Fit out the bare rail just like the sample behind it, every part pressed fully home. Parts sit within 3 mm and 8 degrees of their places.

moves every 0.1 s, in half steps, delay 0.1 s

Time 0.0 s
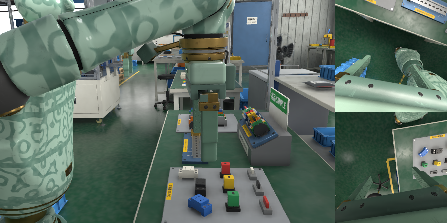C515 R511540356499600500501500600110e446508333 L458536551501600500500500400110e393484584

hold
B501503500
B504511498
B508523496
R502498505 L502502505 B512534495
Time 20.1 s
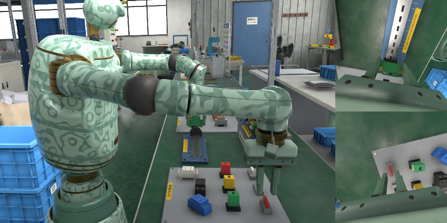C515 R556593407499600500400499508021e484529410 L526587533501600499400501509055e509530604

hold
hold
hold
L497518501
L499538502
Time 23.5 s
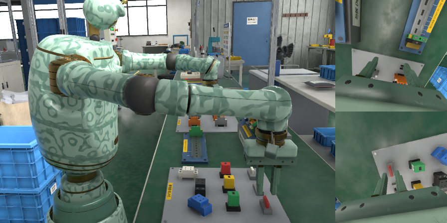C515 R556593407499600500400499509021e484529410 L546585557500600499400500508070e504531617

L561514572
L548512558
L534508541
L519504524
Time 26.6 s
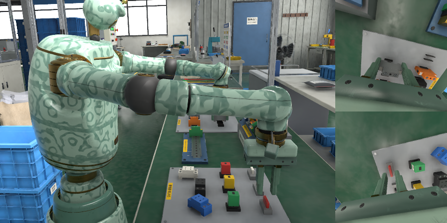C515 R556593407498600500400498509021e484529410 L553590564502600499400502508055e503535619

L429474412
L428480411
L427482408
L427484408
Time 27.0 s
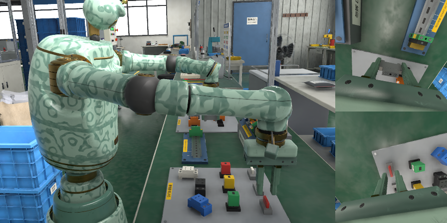C515 R556593407498600500400498509021e484529410 L541586548501600500400501508055e506531613

L428486411
L435488422
L449494438
L467500460
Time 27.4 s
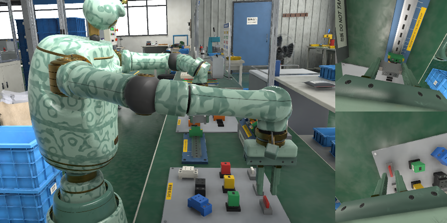C515 R555593407498600500400498509021e484529410 L528584532501600500400501508055e510528603

L484502480
L494502494
hold
hold
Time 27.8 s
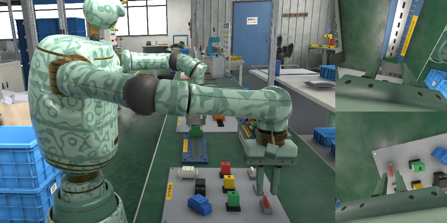C515 R556593407498600500400498508021e484529410 L525585529500600499400501508055e510528601

L498498499
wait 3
L499514502
L499530502
L499544502
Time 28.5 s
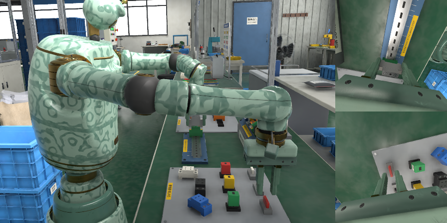C515 R556593407498600500400498509021e484529410 L526589530500600499400500508055e510530601

L499548502e493542501
L499542502
L499530502
L500520500
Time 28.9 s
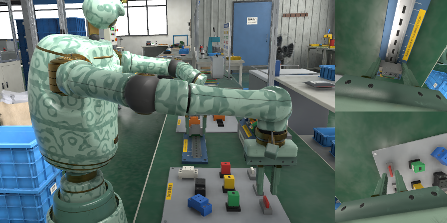C515 R555593407499600500400499509021e484529411 L526597530500600499400500508055e509537601

L499518502
L499516502
L499518502
hold
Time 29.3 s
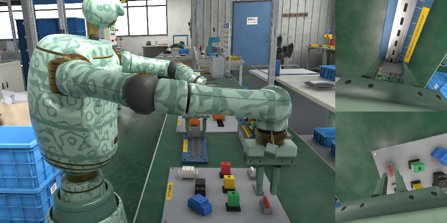C515 R555593407499600500400499508021e484529411 L526598530501600499400501508055e509539601

hold
hold
hold
L497508501500500500515
L497502501
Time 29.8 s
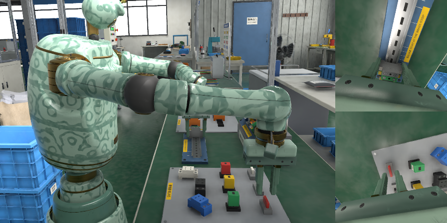C515 R555593407499600500400499509021e485529411 L526599530500600500400500508070e509539601

L500494500
hold
hold
hold
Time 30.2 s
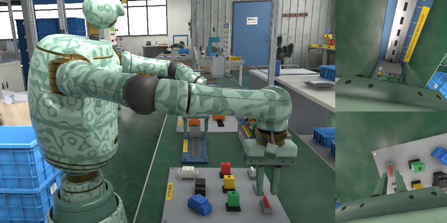C515 R555593407499600500400499509021e484529410 L526598530501600499400501508070e509538601

hold
hold
L500480500
L499462506
L502450533
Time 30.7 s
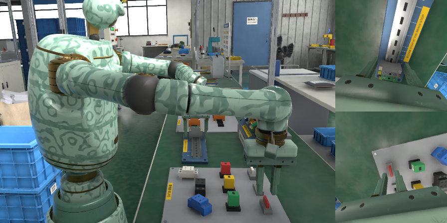C515 R556593407498600500400498509021e484529410 L526596530501600499400501508070e509536602

L503452565
L505466591
L506484603
L505496608
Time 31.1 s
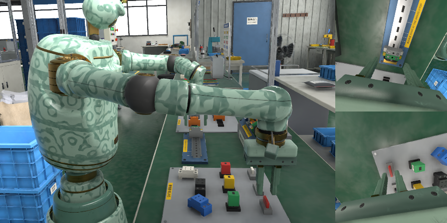C515 R556593407499600500400498508021e485529411 L527588544501600499400501508070e504531617

L506500606
L507502604
L508502607
L506502606
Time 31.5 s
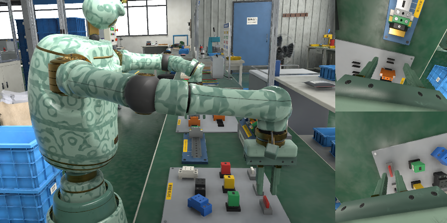C515 R556593407498600500400498509021e484529410 L529588566501600499400501508070e493531633

L506502606500500500500
L506500603
L506500599
L504500577
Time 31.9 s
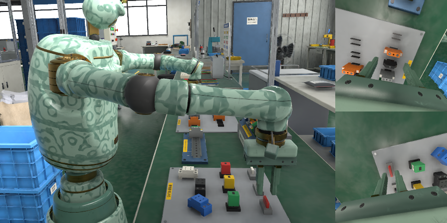C515 R556593407499600500400499509021e484529410 L530588588501600499400502508070e481531645

L503500554
L502500533
L500500516
hold
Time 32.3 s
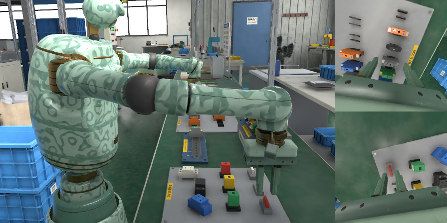C515 R555593407499600500400499509021e484529410 L531589598501600499400501508070e476531648

hold
hold
hold
hold
L500514500
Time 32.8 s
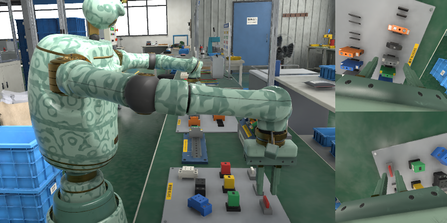C515 R556593407499600500400499509021e485529411 L531589598501600499400501508070e476531648

L500530500
L499544502
L499546502
L497538501
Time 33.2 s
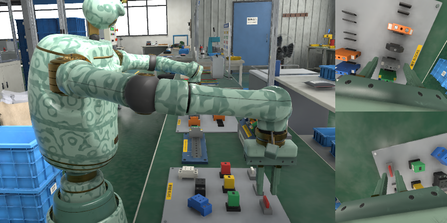C515 R556593407498600500400498509021e485529411 L532597598501600499400501508070e477534647

L498524499
L498512499
hold
hold
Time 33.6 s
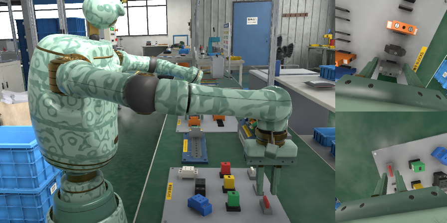C515 R556593407499600500400499509021e484529411 L531600598501600499400501508070e477535647

L500498500500500500475
hold
hold
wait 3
L498478499
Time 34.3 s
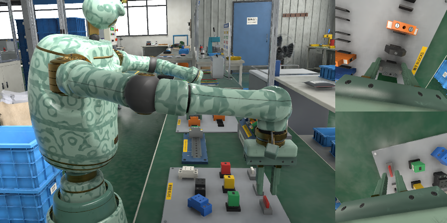C515 R556593407499600500400499509021e485529411 L532600598501600499400501508055e477535647

L498458495
L497442471
L495440443
L494454415
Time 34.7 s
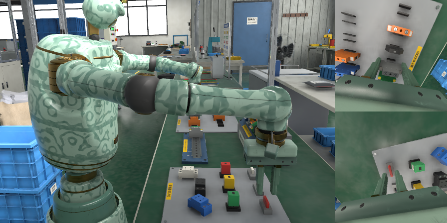C515 R555593407499600500400499509021e484529411 L531590592502600499400502508055e480532645

L493472400
L492486393
L490490392
L491492391
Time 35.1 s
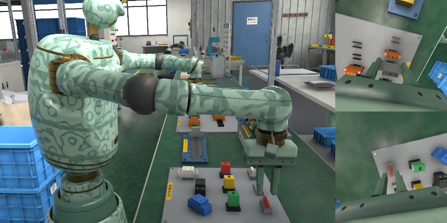C515 R556593407498600500400498509021e485529411 L529586574501600500400501508055e492531634

L490492392
L491492391
L491492391
L490494392
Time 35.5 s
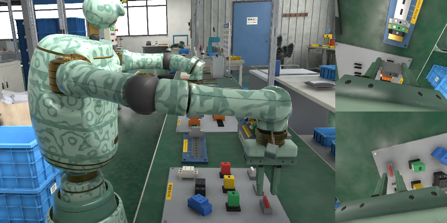C515 R556593407499600500400499509021e485529411 L527585551501600500400501508055e504530618

L491494395
L493496408
L494500426
L495504454
